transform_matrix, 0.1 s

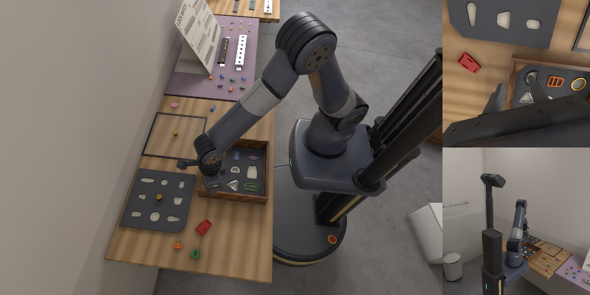R 455 219 81, 0 0 -100, 40 -92 0, 47. Base. Camera 382 596 871, 6 -56 -83, -99 -12 1
matrix: 0.916 0.400 0.001 0.455 0.400 -0.916 -0.002 0.219 0.001 0.002 -1.000 0.081; gripper: 0.047
base: 0.000 0.000 0.000

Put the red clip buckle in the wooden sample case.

matrix: 0.813 0.582 0.001 0.460 0.582 -0.813 -0.003 0.274 -0.001 0.003 -1.000 0.080
